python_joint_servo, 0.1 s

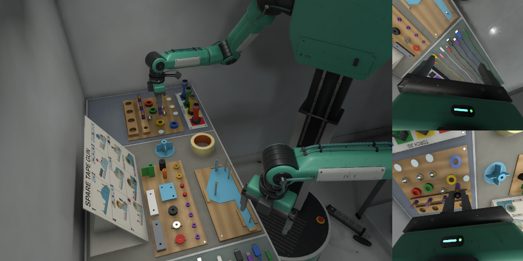R joints -20 32 36 101 37 -99 17, 306 -629 152, 0 -1 -100, 65 76 -1, 17. L joints 72 15 -87 74 74 -83 59, 651 32 254, 0 0 -100, 0 100 0, 110. Torso joints 931. Base. Camera 1105 118 929, -62 -42 -66, -57 82 1
right.servo_j([-0.355, 0.556, 0.628, 1.769, 0.650, -1.735, 0.300])
right.gripper.move(0.017)
left.servo_j([1.256, 0.270, -1.527, 1.287, 1.289, -1.448, 1.029])
left.gripper.move(0.110)
torso.move(0.931)
base.move(0.000, 0.000, 0.000)

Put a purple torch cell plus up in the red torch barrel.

right.servo_j([-0.466, 0.489, 0.690, 1.933, 0.667, -1.781, 0.327])
right.gripper.move(0.011)
left.servo_j([1.256, 0.268, -1.527, 1.285, 1.289, -1.448, 1.029])
